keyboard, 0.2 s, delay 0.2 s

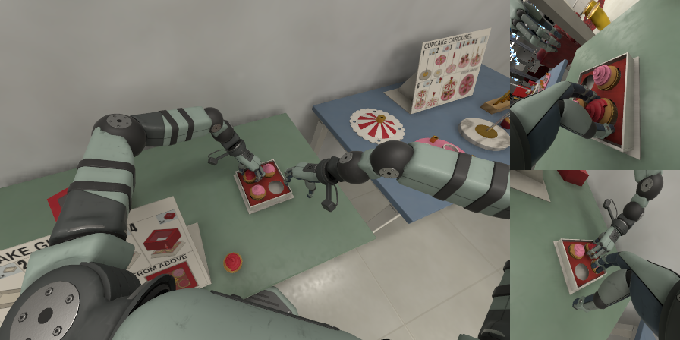R 129 522 300, 0 100 0, -78 0 63, 63, tips 12 1 105, 20 77 106, 6 77 105, -8 34 55. L -16 617 404, 0 100 -1, -92 1 40, 44, tips 13 -9 105, 20 -65 106, 6 -66 105, -8 -35 53. Base. Head 14 55. Camera 656, 0 82 57, 100 0 0

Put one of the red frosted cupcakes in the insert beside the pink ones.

R> a14 f1 s13 q4 z17 thumb 0 -3 -1 index 0 3 -1 middle 0 3 0 L> a1 r1 z2 thumb 0 2 0 index 0 -2 0 middle 0 -3 0
